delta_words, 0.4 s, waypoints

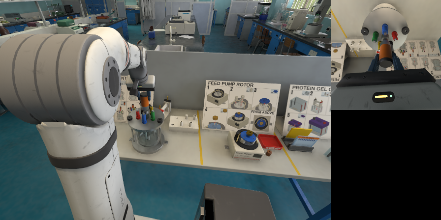R -97 381 599, 2 94 35, -100 1 4, 35. Base. Head -80 37. Camera 1458, 0 60 80, 100 0 0

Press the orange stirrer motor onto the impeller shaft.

R down 2 close 10 B500500500
